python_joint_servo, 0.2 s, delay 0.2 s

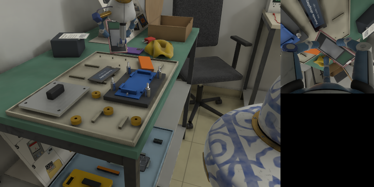R joints 22 27 -22 103 2 28 29, 467 -382 985, 21 -38 -90, 30 -85 43, 54, tips 0 -32 138, 34 15 140, -33 16 140. Torso joints 536. Base. Camera 326 355 1208, 8 -86 -51, -100 -9 -1
arm.servo_j([0.375, 0.474, -0.389, 1.792, 0.030, 0.484, 0.505])
arm.gripper.move(0.054)
arm.move_thumb(0.000, -0.032, 0.138)
arm.move_index(0.034, 0.015, 0.140)
arm.move_middle(-0.033, 0.016, 0.140)
torso.move(0.536)
base.move(0.000, 0.000, 0.000)

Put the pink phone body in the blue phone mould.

arm.servo_j([0.333, 0.398, -0.343, 1.872, -0.247, 0.545, 0.120])
arm.gripper.move(0.040)
arm.move_index(0.025, 0.015, 0.137)
arm.move_middle(-0.025, 0.015, 0.137)
